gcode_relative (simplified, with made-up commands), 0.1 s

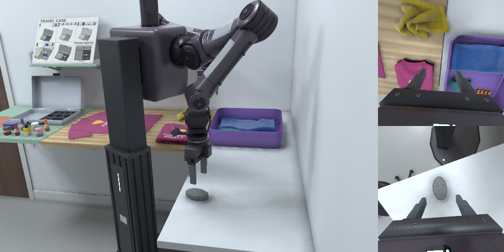R -75 -351 90, 0 0 -100, 96 29 0, 74. L 506 91 201, 0 1 -100, 51 -86 -1, 74. Base. Camera -859 -1077 645, 68 66 -33, 69 -73 -4

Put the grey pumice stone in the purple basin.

T1 G91 G1 X-0.4 Y0.4 Z0.1
T2 G91 G1 X-0.4 Y0.4 Z0.2
